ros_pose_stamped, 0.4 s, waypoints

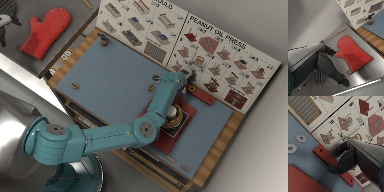R 578 -479 41, -2 -15 -99, 99 -17 0, 43, tips 15 18 124, 24 75 125, 6 76 125. L 415 281 192, 0 0 -100, -100 0 0, 96, tips 15 12 123, 21 -106 124, 4 -106 125. Base. Camera -57 -578 1387, 34 16 -92, 42 -91 -1
right_pose: {position: {x: 0.5785, y: -0.4790, z: 0.0408}, orientation: {x: 0.763, y: 0.642, z: -0.058, w: 0.051}}
right_gripper: {position: 0.0430}
right_thumb: {thumb_x: 0.0152, thumb_y: 0.0177, thumb_z: 0.1242}
right_index: {index_x: 0.0236, index_y: 0.0755, index_z: 0.1254}
right_middle: {middle_x: 0.0061, middle_y: 0.0758, middle_z: 0.1250}
left_pose: {position: {x: 0.4151, y: 0.2812, z: 0.1917}, orientation: {x: 0.707, y: -0.707, z: 0.000, w: 0.000}}
left_gripper: {position: 0.0960}
left_thumb: {thumb_x: 0.0151, thumb_y: 0.0120, thumb_z: 0.1231}
left_index: {index_x: 0.0212, index_y: -0.1057, index_z: 0.1242}
left_middle: {middle_x: 0.0041, middle_y: -0.1062, middle_z: 0.1253}
base: {forward: 0.0000, left: 0.0000, turn_left: 0.000}

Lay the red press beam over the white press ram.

right_pose: {position: {x: 0.5783, y: -0.4790, z: 0.0279}, orientation: {x: 0.763, y: 0.642, z: -0.058, w: 0.052}}
right_gripper: {position: 0.0429}
right_thumb: {thumb_x: 0.0154, thumb_y: 0.0173, thumb_z: 0.1244}
right_index: {index_x: 0.0236, index_y: 0.0752, index_z: 0.1257}
right_middle: {middle_x: 0.0061, middle_y: 0.0754, middle_z: 0.1251}
left_thumb: {thumb_x: 0.0151, thumb_y: 0.0119, thumb_z: 0.1231}
left_middle: {middle_x: 0.0041, middle_y: -0.1061, middle_z: 0.1253}
base: {forward: -0.0001, left: -0.0001, turn_left: 0.000}
